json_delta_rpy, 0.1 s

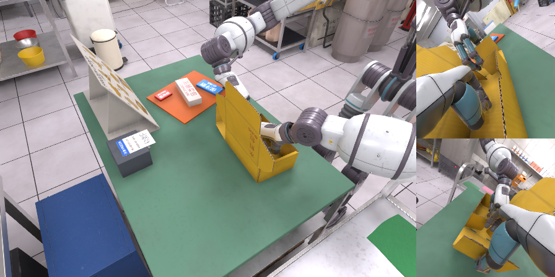R 590 -195 60, 2 11 -99, 8 99 12, 86, tips 21 4 153, 30 110 154, 6 110 154. L 616 -38 18, 19 -6 -98, -24 96 -11, 0, tips 30 -53 100, 29 -44 146, 8 -55 93. Base. Camera 1068 398 731, -35 -60 -72, -86 52 -1

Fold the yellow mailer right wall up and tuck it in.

{"right": {"position": {"x": -0.5, "y": 3.3, "z": 2.6}, "rotation": {"roll": -1.9, "pitch": 0.2, "yaw": 0.0}, "grip": 0.71, "thumb": {"thumb_x": 0.3, "thumb_y": 0.9, "thumb_z": 0.9}}, "left": {"index": {"index_x": 0.0, "index_y": -1.1, "index_z": 0.1}}}
